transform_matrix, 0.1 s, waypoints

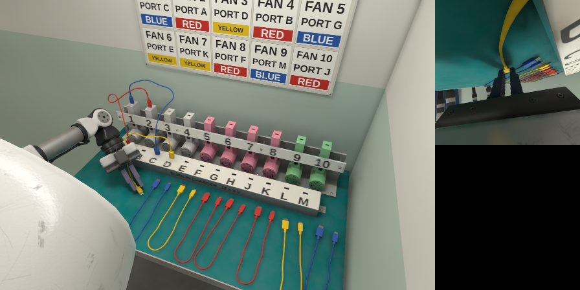R 632 211 23, -28 -65 -71, 87 -48 10, 12. Base. Camera 186 -260 691, 69 31 -65, 40 -92 -1
matrix: 0.405 0.871 -0.279 0.632 0.586 -0.481 -0.652 0.211 -0.702 0.101 -0.705 0.023; gripper: 0.012
base: 0.000 0.000 0.000

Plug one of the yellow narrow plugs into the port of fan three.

matrix: 0.656 0.739 -0.156 0.634 0.637 -0.652 -0.412 0.212 -0.406 0.171 -0.898 0.107; gripper: 0.000
